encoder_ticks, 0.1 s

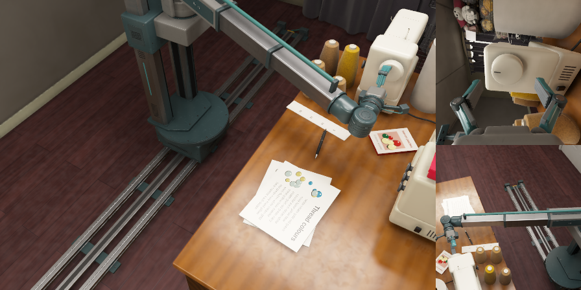R joints 20 85 261 257 88 -110 166, 964 -105 966, 0 100 0, 14 0 -99, 96. Torso joints 567. Camera 1084 -1235 1836, -39 53 -75, 84 54 -5
2275,3012,261,257,3048,797,3938,96,567

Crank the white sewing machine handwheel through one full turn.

2253,3013,256,252,3051,819,3939,96,567
